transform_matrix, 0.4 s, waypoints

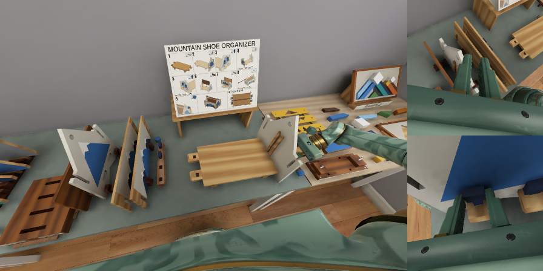R 356 -424 95, 1 78 -63, 100 -2 0, 31. L 398 409 456, 55 -54 -64, -70 -71 0, 12. Base. Camera 124 -13 628, 61 -12 -78, -19 -98 0
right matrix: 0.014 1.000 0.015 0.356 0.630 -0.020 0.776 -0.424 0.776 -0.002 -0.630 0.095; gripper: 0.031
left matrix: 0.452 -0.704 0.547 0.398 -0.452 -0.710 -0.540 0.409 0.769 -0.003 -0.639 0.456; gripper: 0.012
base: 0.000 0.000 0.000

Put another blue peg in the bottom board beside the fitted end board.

right matrix: 0.016 1.000 0.010 0.355 0.645 -0.018 0.764 -0.424 0.764 -0.006 -0.645 0.068; gripper: 0.001
left matrix: 0.454 -0.704 0.546 0.400 -0.453 -0.710 -0.539 0.407 0.768 -0.003 -0.641 0.456
